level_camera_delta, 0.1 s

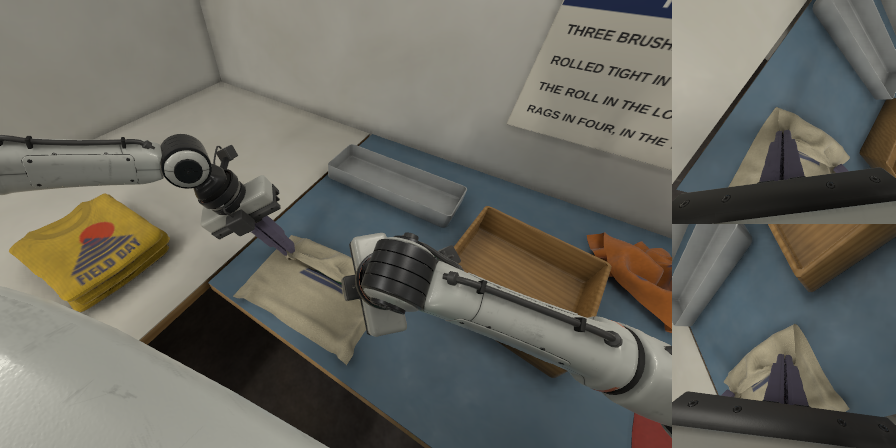R 46 487 277, -6 89 44, 18 45 -88, 2. L -101 487 375, 43 90 10, 88 -44 15, 2. Base. Head 25 48. Camera 521, 0 74 67, 100 0 0

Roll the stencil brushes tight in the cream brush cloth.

R503492504505480496501 L502492504506520497501 E501500
